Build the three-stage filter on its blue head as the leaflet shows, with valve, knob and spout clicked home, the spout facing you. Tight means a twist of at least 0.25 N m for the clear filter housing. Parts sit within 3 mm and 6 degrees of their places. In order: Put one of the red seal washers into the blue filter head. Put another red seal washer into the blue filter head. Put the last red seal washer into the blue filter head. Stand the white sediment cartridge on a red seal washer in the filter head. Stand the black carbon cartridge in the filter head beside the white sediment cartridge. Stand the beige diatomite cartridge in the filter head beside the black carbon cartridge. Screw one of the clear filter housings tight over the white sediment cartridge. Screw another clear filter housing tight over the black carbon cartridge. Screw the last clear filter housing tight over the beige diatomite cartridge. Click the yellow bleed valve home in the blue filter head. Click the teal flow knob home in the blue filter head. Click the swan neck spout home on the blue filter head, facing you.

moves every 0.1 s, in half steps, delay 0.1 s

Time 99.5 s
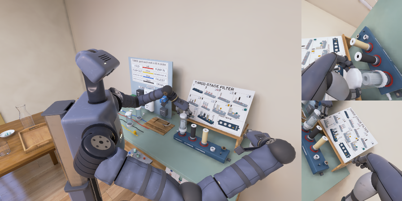C524 R607619382525591534511462592096t515488623i521606624m504606625r487607622l472604602e528619328 L554636483519593531417499556046t515483624i524422625m506423625r490457556l478459551e466623521

L500526500
L500518500
L498510501
hold
hold
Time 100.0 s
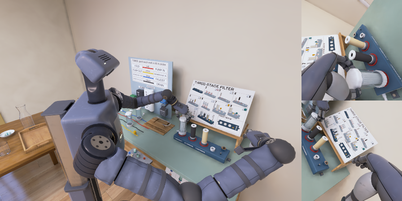C524 R607619382525591534511462592096t515488623i521606624m504606625r487607622l472604602e528619328 L554641483519593531417499556046t515483624i524423625m506423625r490457556l478459551e463626521

Lt501473494i499513498m499513497
Lt500491499i500504500m500504499
Lt500501500i500499500m500499500
Lt500502500i500498500m500498500
L500502500t500503500i500497500m500497500
Lt500503500i500496500m500496500
Lt500507500i500493500m500494500r500502504l500500503
Lt500505500i500497500m500496500l500501503
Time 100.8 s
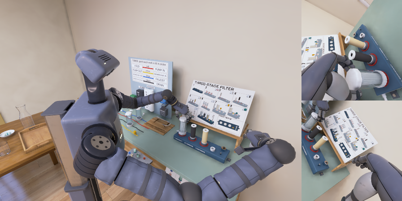C524 R607619382525591534511462592096t515488623i521606624m504606625r487607622l472604602e528620328 L554641483519593531417499556054t515488625i524418625m506419625r490457556l478459551e463626521

Lt500503500r500502507l501502506
Lt500499500r500500504l500501504
L500498500498498501500t500499500r500500504l500500503
L501498502492494506500r500500502l500500502
L503498500485488510500r500500502
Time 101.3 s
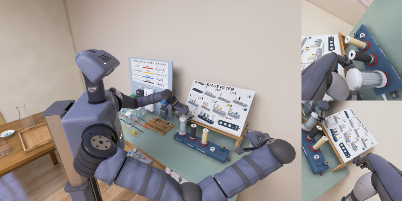C524 R607619382525591534511462592096t515488623i521606624m504606625r487607622l472604602e528619328 L554641483518594530416499555060t515491625i524416626m506416625r490459563l478460557e463626521

L504498502481484511500r500500502
L504498502476482512500l501500501
L503496503473480512500r500501501
L503496503475480511500r500501501
L503498503476482509500l500500501
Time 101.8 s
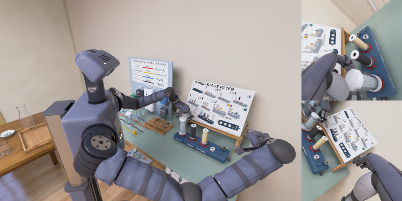C524 R607619382525591534511462592096t515488623i521606624m504606625r487607622l472604602e528619328 L554641483505599512409499541060t515491625i524416626m506416625r490459566l479460559e466627520

L503498503480480507500
L500500503487458503500
L498500501496434501500
L499500498500420500500
L502498499500418500500t500496500i500504500m500504500
